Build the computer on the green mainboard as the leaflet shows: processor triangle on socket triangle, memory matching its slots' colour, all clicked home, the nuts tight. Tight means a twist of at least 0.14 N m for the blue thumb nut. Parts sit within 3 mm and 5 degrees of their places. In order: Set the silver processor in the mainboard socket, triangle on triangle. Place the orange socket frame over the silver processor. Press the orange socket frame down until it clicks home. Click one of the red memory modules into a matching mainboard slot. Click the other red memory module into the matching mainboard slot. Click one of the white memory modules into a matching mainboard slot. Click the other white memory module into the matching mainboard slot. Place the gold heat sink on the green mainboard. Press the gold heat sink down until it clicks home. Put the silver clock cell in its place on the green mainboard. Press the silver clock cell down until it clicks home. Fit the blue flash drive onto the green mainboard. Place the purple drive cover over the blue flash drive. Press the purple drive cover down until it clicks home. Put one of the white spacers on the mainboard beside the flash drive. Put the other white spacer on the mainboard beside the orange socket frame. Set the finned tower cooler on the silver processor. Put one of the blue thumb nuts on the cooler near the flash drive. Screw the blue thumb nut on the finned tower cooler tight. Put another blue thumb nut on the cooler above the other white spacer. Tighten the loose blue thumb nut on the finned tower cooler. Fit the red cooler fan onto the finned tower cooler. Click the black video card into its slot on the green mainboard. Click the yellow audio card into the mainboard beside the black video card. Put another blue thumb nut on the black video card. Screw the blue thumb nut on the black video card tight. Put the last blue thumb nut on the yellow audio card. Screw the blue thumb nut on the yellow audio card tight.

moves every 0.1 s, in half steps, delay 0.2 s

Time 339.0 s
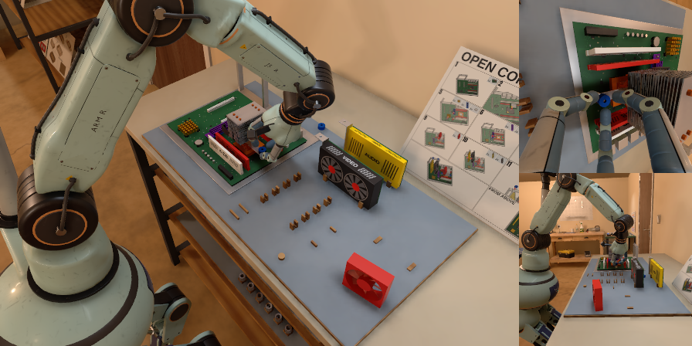C546 R495669438459587528496467594024t500480647i517510647m482510647e459559394

hold
R500502500
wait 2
Rt500505500i495497500m505497500
hold
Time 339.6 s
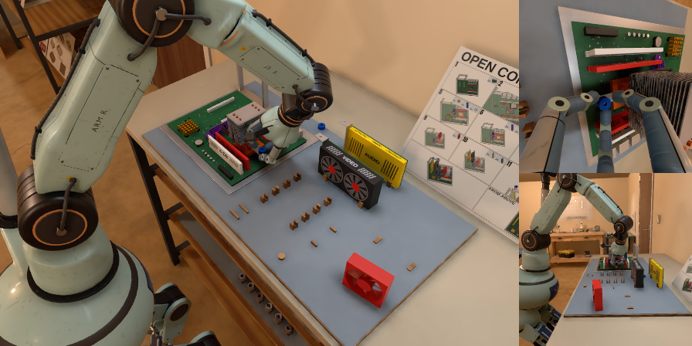C546 R495669438459587528496467594024t500480647i517510647m482510647e459559394

Rt500505500i495497500m505497500
Rt500506499i495497499m501499499
Rt500506499i499499499
Rt500501500i498499499m503498499
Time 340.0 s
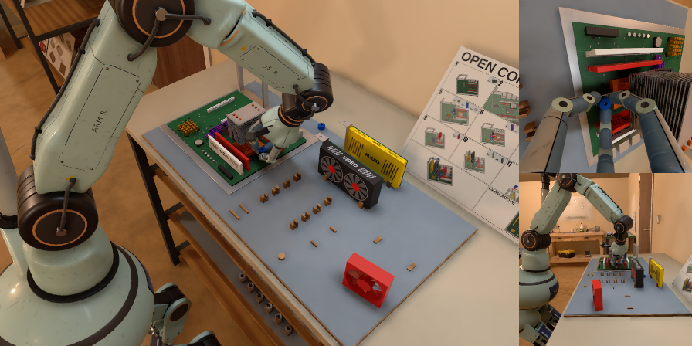C546 R495669437459587528496468594015t500485647i513507647m485509648e459559394

Rt500508496i488493494m513492494
Rt500516491i479488487m522487487
Rt500521487i475485482m527484481
Rt500522487i477487484
Ri479488485
Rt500521488
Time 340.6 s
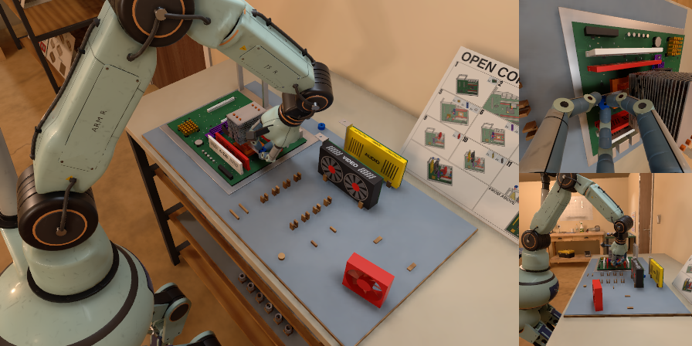C546 R495669438459587528496467594010t500485647i508504644m487507647e459559394

R498502501500500500500
R498502501500502500500
R498504501500516500500
R498504501500530500500
R497502499500536500500
R498504501500538500500
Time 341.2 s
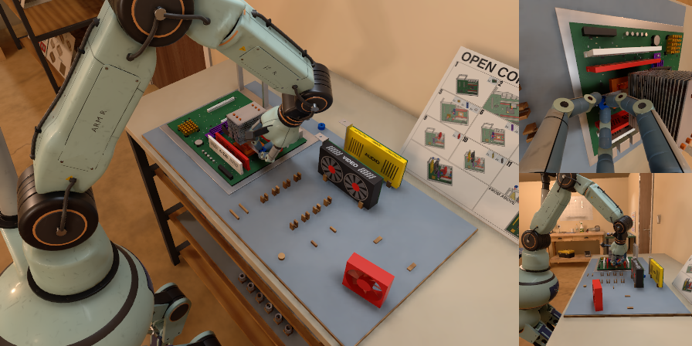C546 R495669437462586533507467594010t500485647i508504644m487508647e458557393

R498504501500540500500
R496504502499540498500i477490484m523481482
R496504502499538498500
R496504502500538500500i475492483m521479482
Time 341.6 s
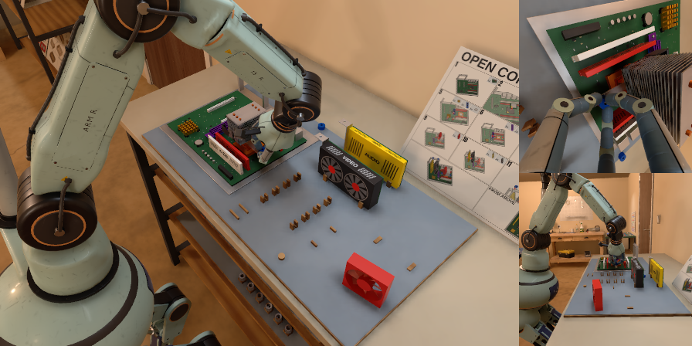C546 R495669437471587541531468590010t500486646i510502645m490510646e454554390

R497504504497540508500
R498504505493542517500i474493483m519477482
R498504505492542520500
R498504505492538520500i473495483m518475482
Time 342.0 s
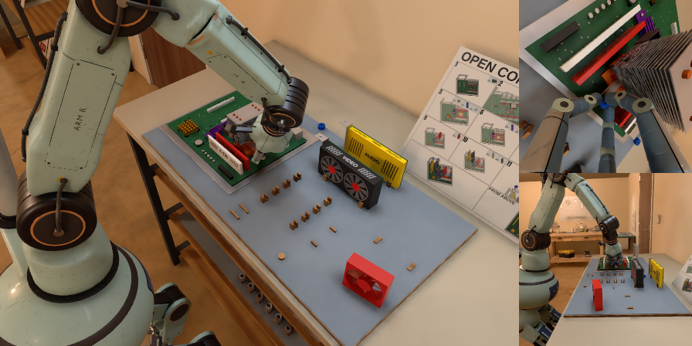C546 R495669437480587546559473576010t500486646i510501645m491512646e451552389

R500504504495524512500
R501504502497510504500t501520489i474497483m517473482
Rt501520489i475498484m517472482
hold
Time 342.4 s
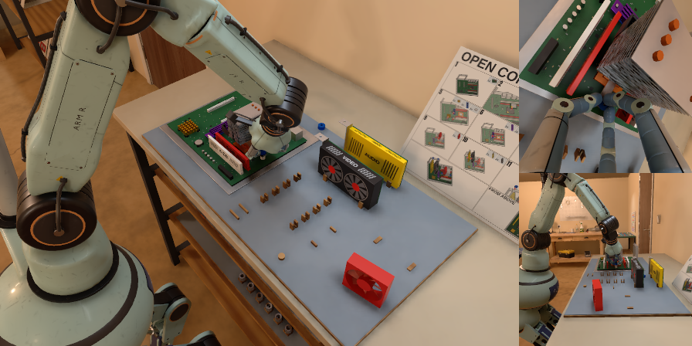C546 R495669438481587546574482565009t500486646i508500644m491512646e451552389

R500500500500500500500t501520489i474499484m516470481
hold
Rt501520489i474500484m516469481
Rt501519490i475501485
R500500500500500500500t501520489i475502485
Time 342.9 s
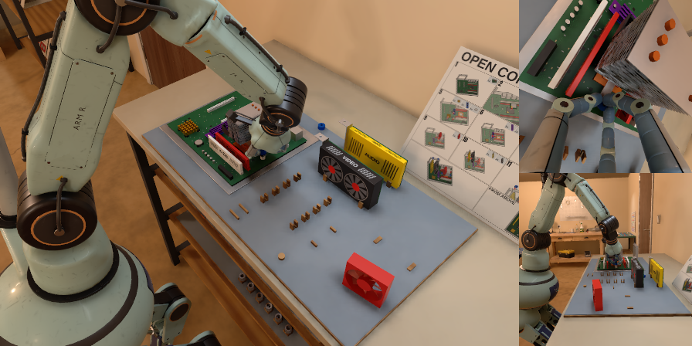C546 R495669438480586546574482565008t500486646i506500644m489511647e450552389

Rt501520489i475503485m516469480
Rt501520489
Rt501520489i475503485
Rt501519490i476501486m518471481
R501502497t501509496i489498494m510485493
R503504496498502501500t500499500i501500500m501500500
R503506496t500498500i502501500m498501500
R501506497500502500500t500496500i503502500m496502500
R500504500500502500500i503503500m495501500
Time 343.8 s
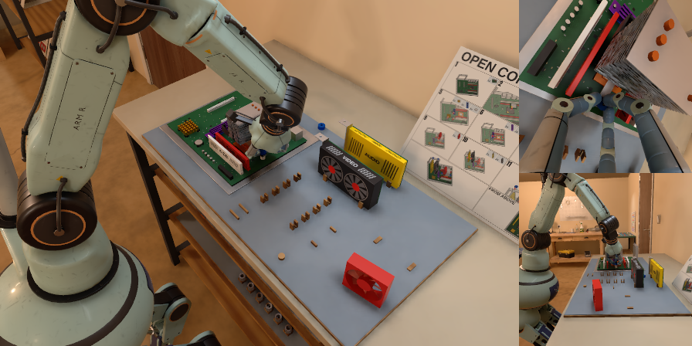C546 R495669438480587546574482565013t500483647i509501644m489513647e451552389

Rt500497499
Rt500500499
Ri502502501
R500500500i502502501
R501498497i502502501
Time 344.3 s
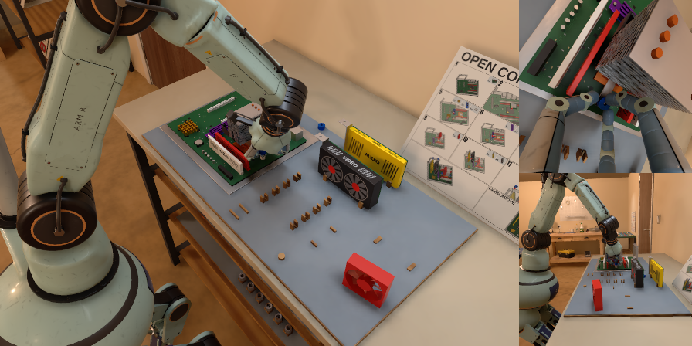C546 R495669438481587546575482564018t500481646i511503643m484514647e451552389

R502492495
R504482491i503503501m500499500
R503478489t500499501i504504502m499498500
R503480489i504504502m499497500
R503486492i503503502m499497500
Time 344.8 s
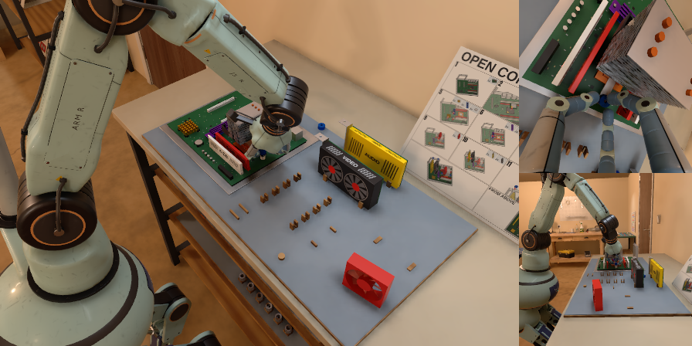C546 R496666436481587546575482564021t500481646i514506645m484513647e449550387

Ri502502501
hold
Ri501501500
Rt500499500i501501500m499500500
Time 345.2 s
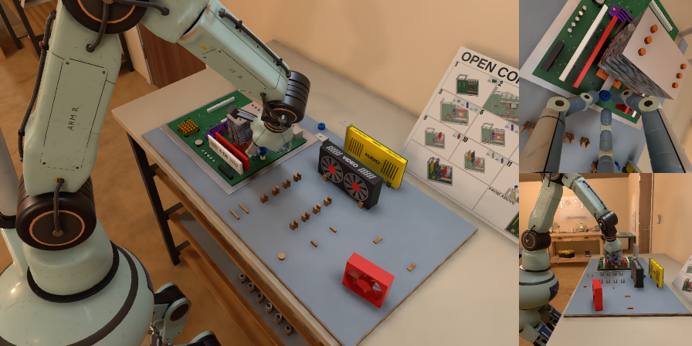C546 R496664435481587546575482564023t500480647i517509646m483511647e448550387

R506498490497500499500t500487500i511507500m489506500
R516494474496500497500i511507500
R531490446493498495500
R546488418487496493500
R553486401483496493500m498501500
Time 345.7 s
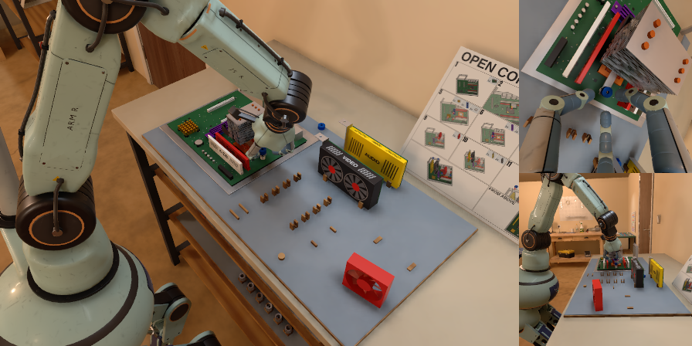C546 R499663429482588544574483565046t500468647i527515646m473516647e448549385

R556486398482496491500
R558484394482496491500
R557484397482496491500
R559484396479496490500
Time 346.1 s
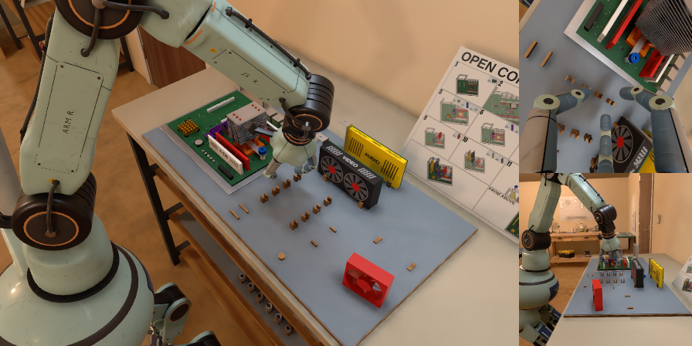C546 R510660409486593534571486569049t500467647i528516646m472517647e450550380

R557484397480496492500
R556486395482496491500
R558486394482496491500
R557488397480496492500
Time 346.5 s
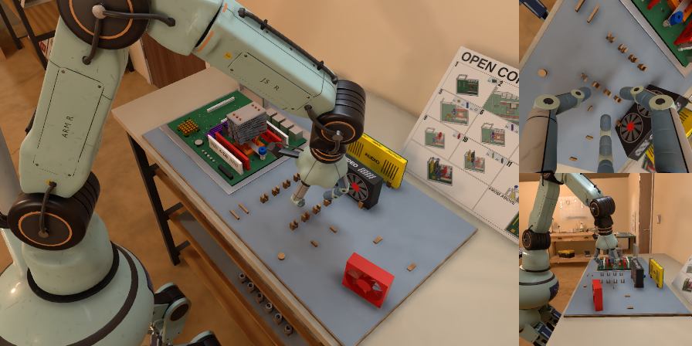C546 R524656383492598520568491573049t500467647i528516646m472517647e454551376

R556490395480496492500
R554492403482496491500
R549496412483496493500
R536500434487498496500
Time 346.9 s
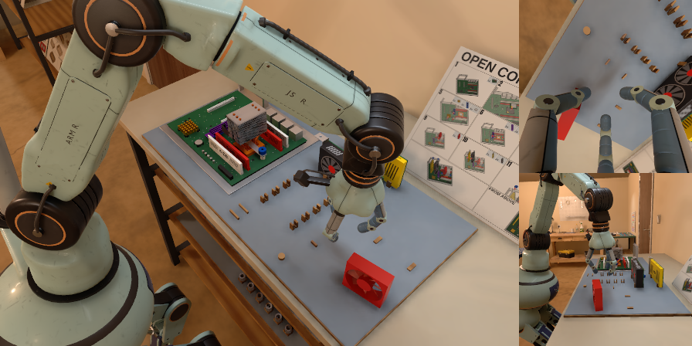C546 R535654362496600508566496575049t500467647i528516646m472517647e461555370

R524500459491498496500
R511500478
hold
hold
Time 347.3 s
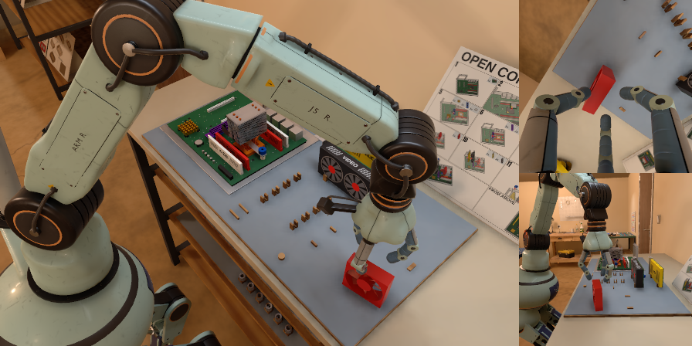C546 R542654350499600500564500577049t500467647i528516646m472517647e464557367

hold
hold
hold
hold
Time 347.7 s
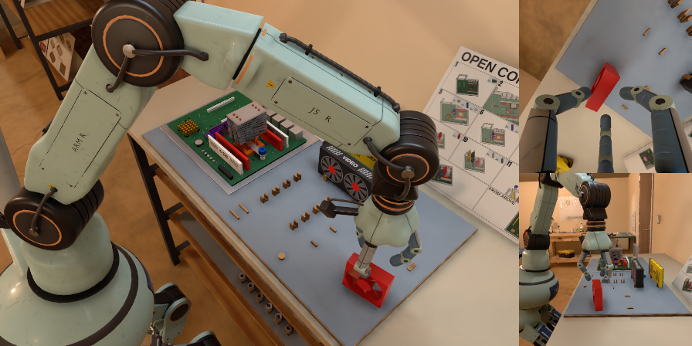C546 R542654349500600500564500577049t500467647i528516646m472517647e464557367

R500510500
R500520500
R500526500
R502526499
R502520499
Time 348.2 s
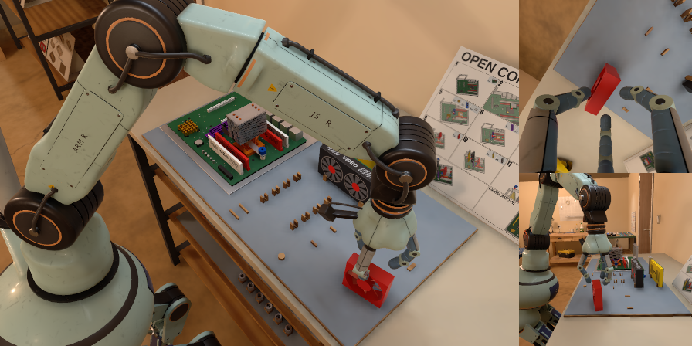C546 R542657349500600500564500577049t500467647i528516646m472517647e466558367

R500512500
hold
hold
hold
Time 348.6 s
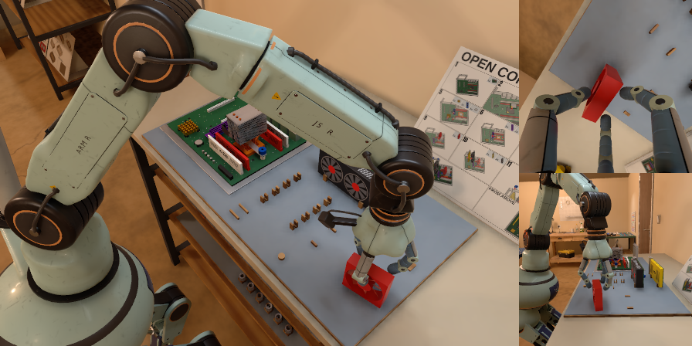C546 R542661349500600500564500577049t500467647i528516646m472517647e467559367

Rt500506500i496498500m505497500
hold
Rt500506500i496498500m505497500
Rt500506500i496498500m505497500
Rt500506500i496498500m505497500
Rt500501500i496498500m505497500
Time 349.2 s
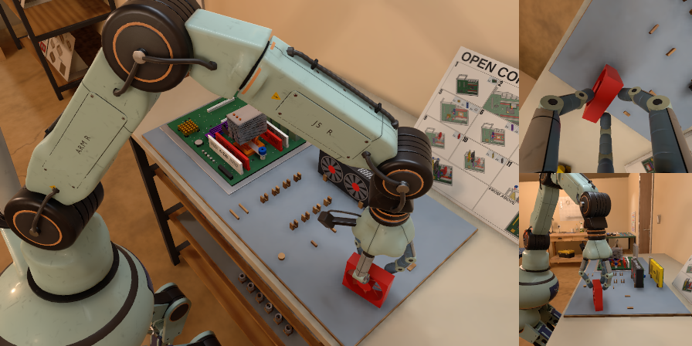C546 R542660349500600500564500577039t500473647i524514646m476514647e467559367

Ri496497500m501499499
Ri496497500
Ri495497500
Ri495496500
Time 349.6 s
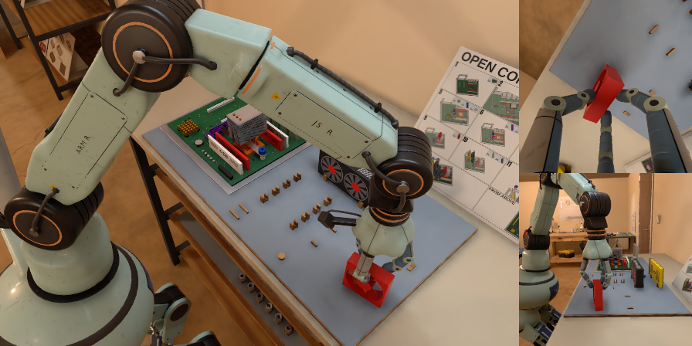C546 R542660349500600500564500577034t500474647i521513647m480513647e467559367

Ri495496499
Ri494495499
Rt500507498i494495497m505497499
Rt500512496i489493494m510493496
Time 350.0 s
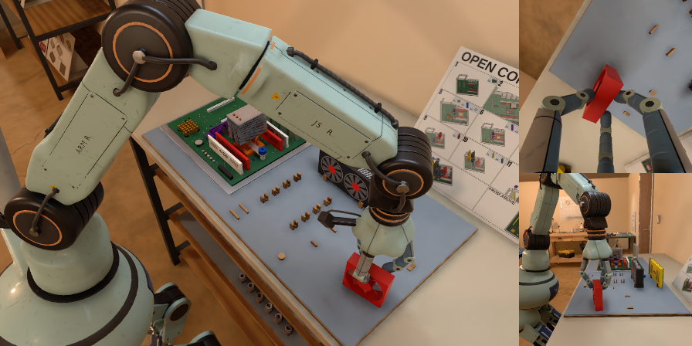C546 R542660349500600500564500577032t500473648i517511648m479513646e467559367

Rt500516494i486490491m514491493
Ri488489492m511492494
Rt500516493i491488494m508492496
Rt500515494i494488495m504493498
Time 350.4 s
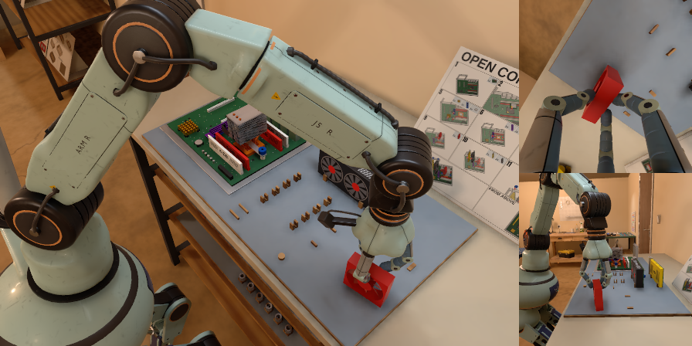C546 R542661349500600500564500577021t500475647i510511645m487510643e467559367

Ri495487496m503493498
hold
Ri495486495m503492497
R500496500
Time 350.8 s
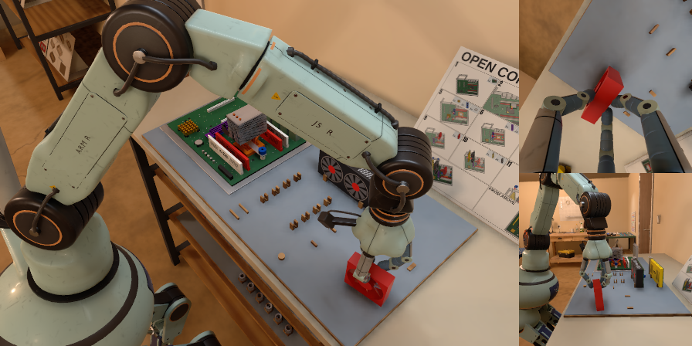C546 R542661349500600500564500577021t500475647i510510645m487510644e467559367

R500488500
R500480500t500516494i496485495m502491498
R501476502
R492472515500496500500t500516493i497485495m501492498
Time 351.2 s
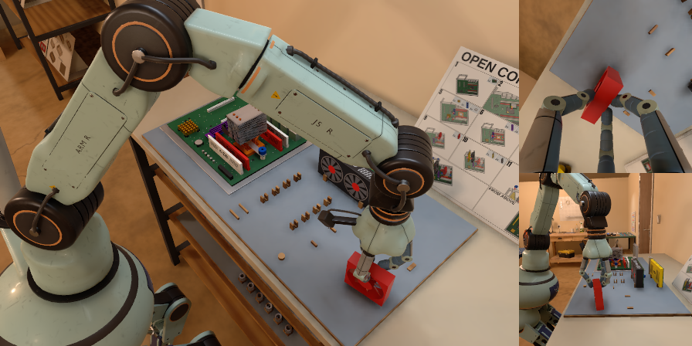C546 R542658349500600500564500577021t500474647i511510645m487510644e466558367

R478470536500488500500
R463466564500478500500
R449466589500468500500t500517493i497486495m500492498
R442466601500464500500
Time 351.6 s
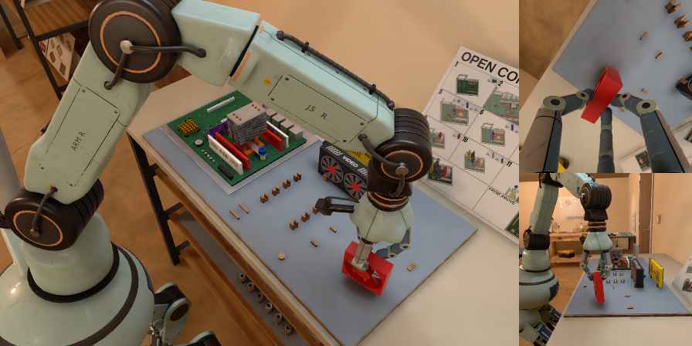C546 R538652357500600500557500582021t500474648i511509645m487509644e459554371

R437464606500462500500m499491498
R435464607501460502500
R437464606501462502500
R436464609501462502500
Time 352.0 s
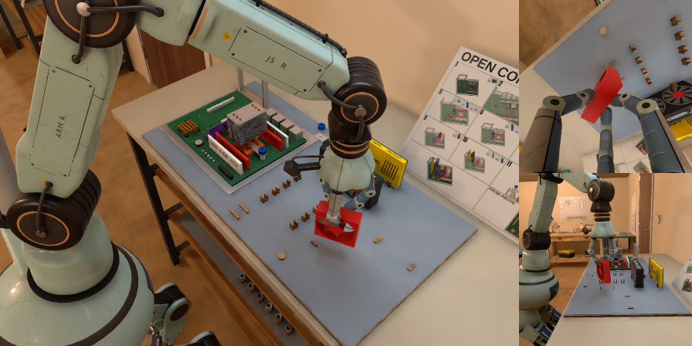C546 R527645377501600499535500594021t500473648i511509645m487509644e445547378

R436466609501460502500t500518492i498487496m499491498
R438466608501462502500
R438466608501462502500
R436466609501460502500
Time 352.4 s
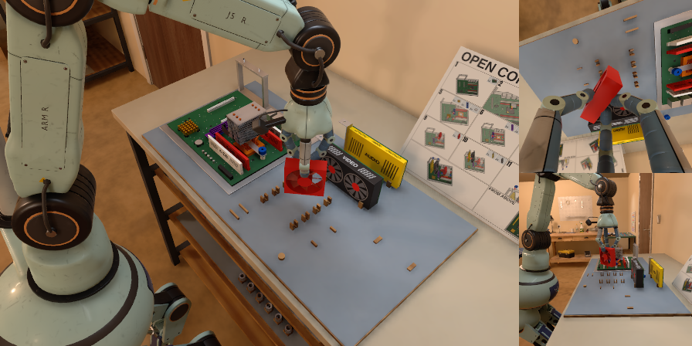C546 R513637400501600499506501600021t500473647i511509645m487508644e433543381

R438468608501462502500
R437472610502462504500
R436476609501462502500
R436478609503462501500
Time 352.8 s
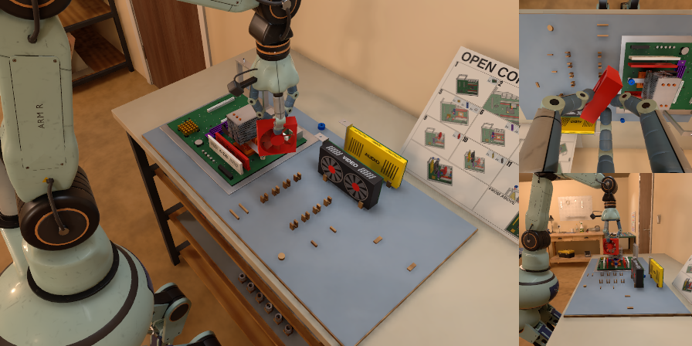C546 R497630427501600499474501597021t500473647i511509645m487508644e428542382

R438484608503462501500
R444492598501464502500
R451500585501470502500
R466512560502478504500
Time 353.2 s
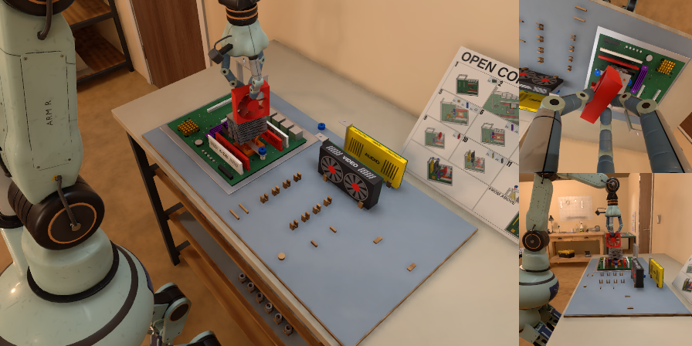C546 R486626447501600499451501587021t500473647i511509645m487508644e429543386

R481524537502486504500
R491536518503494501500
R496546506
R500544500
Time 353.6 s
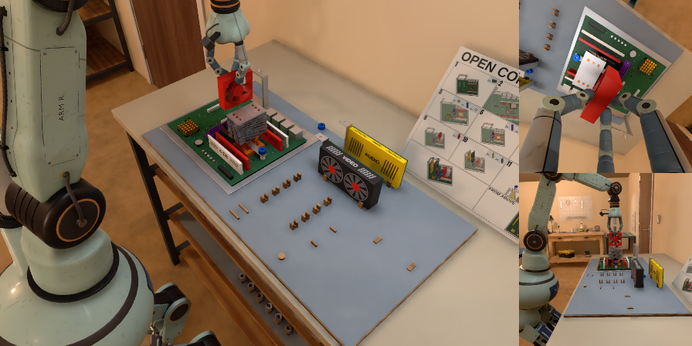C546 R479630459500600499439501579021t500473647i511509645m487508644e431544391

R502536499
R500524500
hold
hold
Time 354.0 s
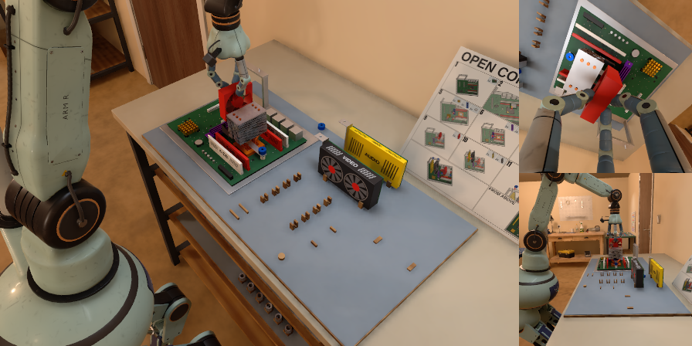C546 R479639459500600500439500579021t500473647i511509645m487508644e432545393

hold
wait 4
R501500497499500498500
R502502495495498496500
R500504496495496494500
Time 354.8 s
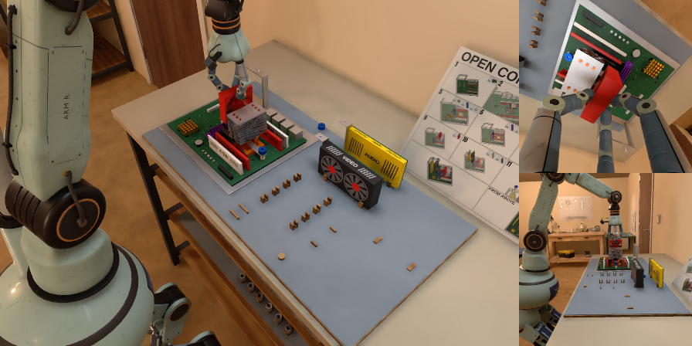C546 R479639459500600500439500579021t500473647i511509645m487508644e432545393

R500504496495494494500
R502504495
R501506497
R502508499499500498500
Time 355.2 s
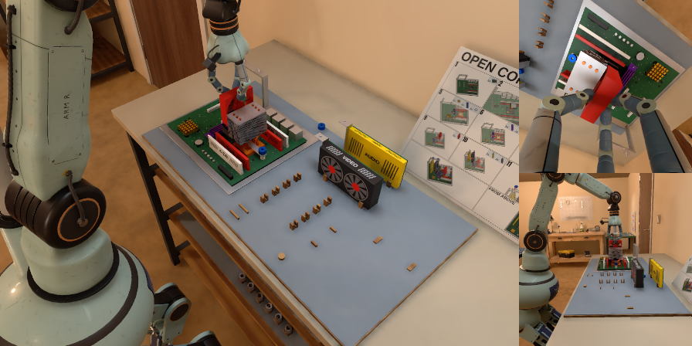C546 R479640458504600496436505577021t500473647i511509645m487508644e431545393

R502510499
R500510500
R501510497
R501510497
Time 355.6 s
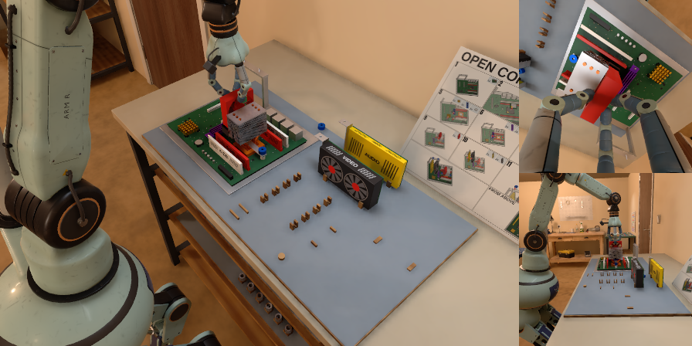C546 R479642458505600496436506577022t500473647i511509645m487509644e432545393

R500510500
R502514499
R502512499
R500510500
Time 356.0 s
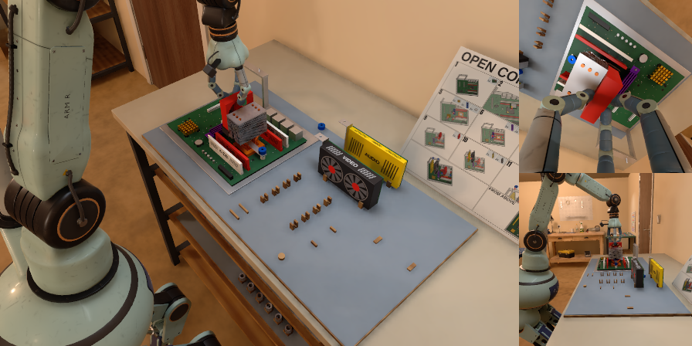C546 R479644457505600496436506577022t500474647i511509645m487509644e432546394

R500510500
R500508500
hold
hold
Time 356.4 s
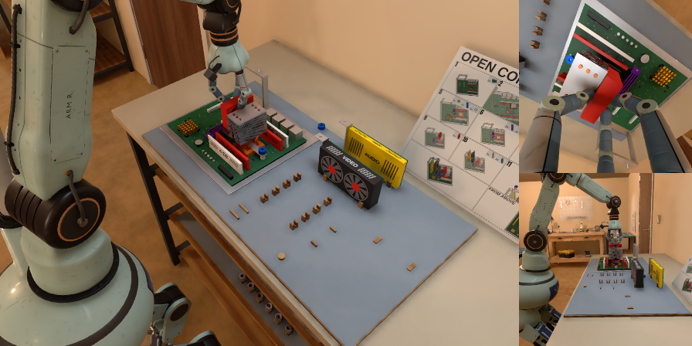C546 R479647458505600496436506577022t500474647i511509645m487509644e433546395

R500500500
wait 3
Rt500511496i499493498m500496499
Rt500502500i500499500m500499500
R500502500t500498500i502501500m498501500
Rt500496500i504502500m496502500
Rt500493499i511505500m491504500
Rt500493499i517506501m488505502
Rt500499499i513504501
Rt500503500i507502501
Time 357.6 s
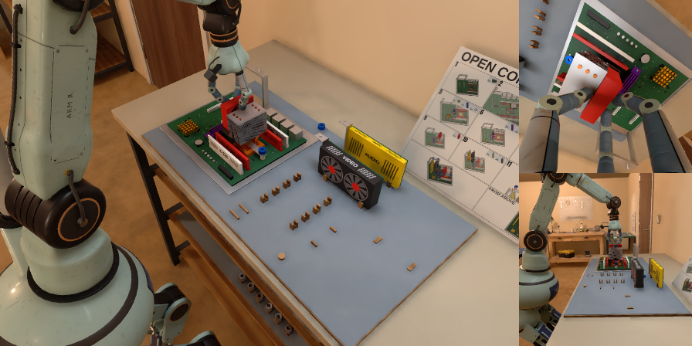C546 R479647458505600496436506577035t500467647i517513645m481512644e433546395

hold
Rm499501501
hold
hold
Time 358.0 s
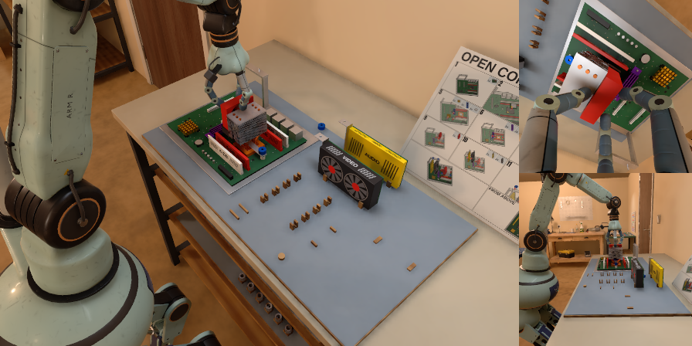C546 R479647458505600496436506577046t500469647i527516646m473515647e433546395

R500488500t500491500i508504500m492504500
R500476500
R500470500m493504500
R505472497500502500500
R522480486501514502500
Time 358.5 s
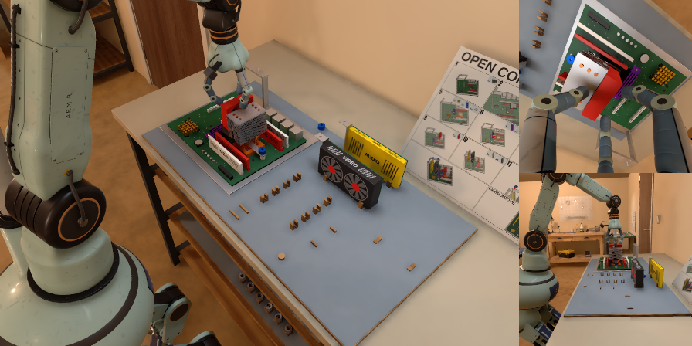C546 R479643458505600496436506577060t500461647i533519646m467519647e432545393

R543484474503530501500
R566494457502546499500
R582502445502558499500
R590508443504562500500
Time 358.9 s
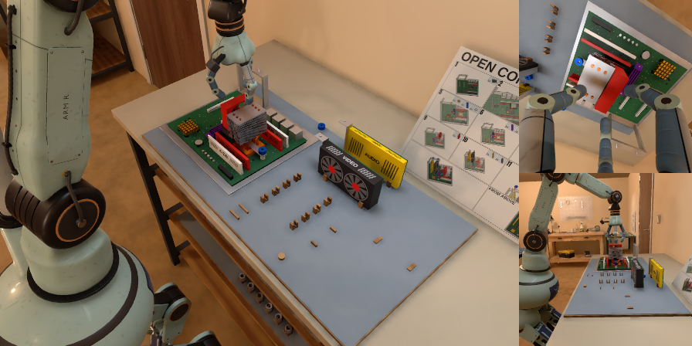C546 R488639452504600496454505589064t500460647i535520646m465520647e433545392

R593514441504564500500
R591520440502564499500
R593522439502564499500
R592524442502564499500
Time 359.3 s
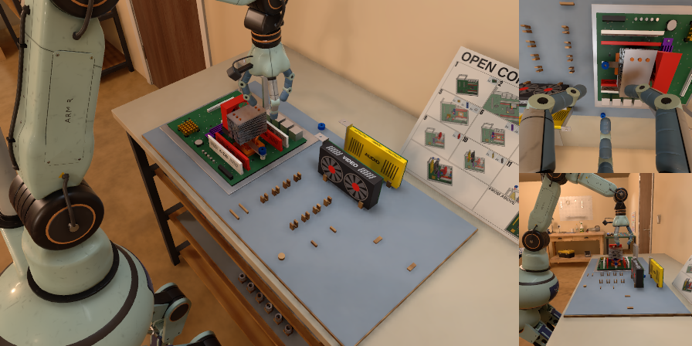C546 R506641440502600498495502600064t500460647i535520646m465520647e441548392

R593526441502564499500
R590524443502562499500
R589524441502562499500
R581524448502556499500
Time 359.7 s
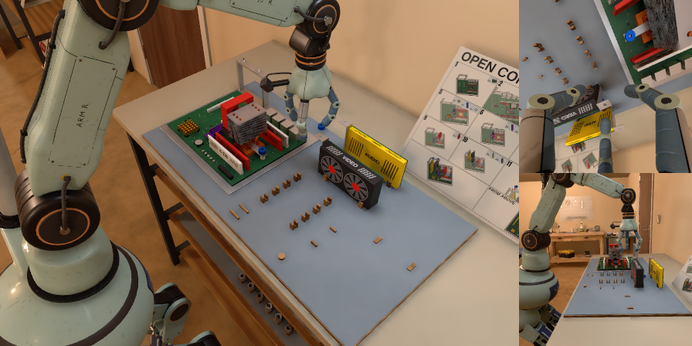C546 R528647426500600499548501588064t500460647i535520646m465520647e454554392

R569522456500548500500
R547516469500534500500
R527512482501520497500
R512506492
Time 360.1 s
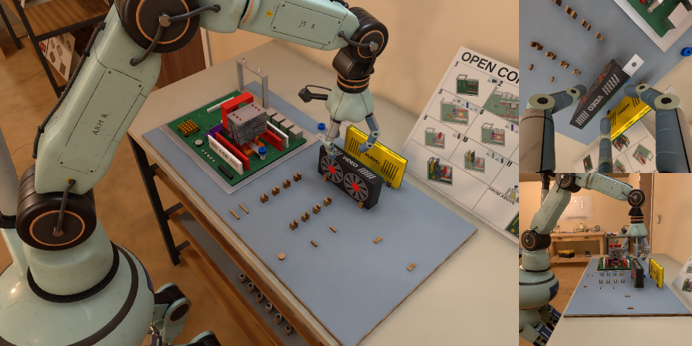C546 R542652417499600499575501566064t500460647i535520646m465520647e465562391

hold
R501500502500500500500
hold
R500500500
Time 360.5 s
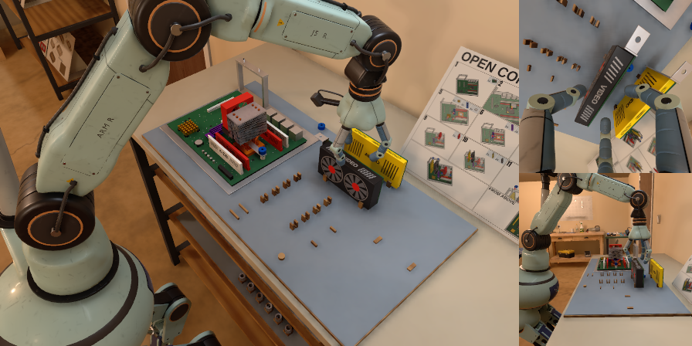C546 R545653415500600500579500562064t500460647i535520646m465520647e466562391

hold
hold
R501510497
R501520497500498500500
R501526497
